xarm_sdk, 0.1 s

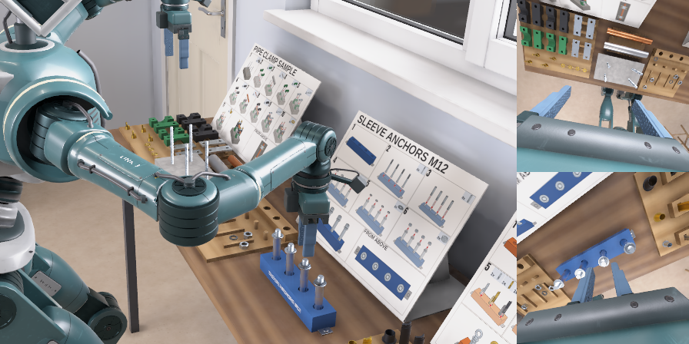R 454 -380 894, -1 0 -100, -26 -97 0, 31. L 401 253 1088, 0 0 -100, 0 -100 0, 110. Base. Camera -84 -1330 1547, 38 82 -42, 92 -40 4
right.set_servo_cartesian([453.6, -379.7, 894.0, 179.8, 0.3, -15.2])
right.set_gripper_position(237)
left.set_servo_cartesian([401.5, 253.1, 1088.1, 180.0, 0.0, 0.1])
left.set_gripper_position(850)
base.move(0.0, 0.0, 0.0)

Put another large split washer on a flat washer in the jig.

right.set_servo_cartesian([459.1, -345.3, 902.0, 179.9, 0.3, -13.8])
left.set_servo_cartesian([401.7, 253.1, 1088.4, 180.0, 0.0, 0.1])
base.move(-0.1, -0.2, 0.0)
